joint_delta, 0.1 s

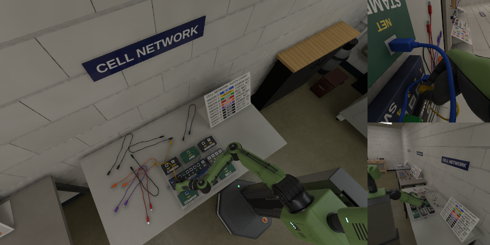R joints -11 54 108 -66 11, 441 -525 916, -2 -73 -69, 100 -2 -1, 1, tips 12 36 124, 16 59 126, 7 45 62, -10 43 56. Torso joints 737. Base. Camera 506 -397 2116, -26 -33 -91, -82 57 2

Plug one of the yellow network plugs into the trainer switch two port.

R499491483509494499t508534484i507465481m500500500r500500500 T499 B500500500
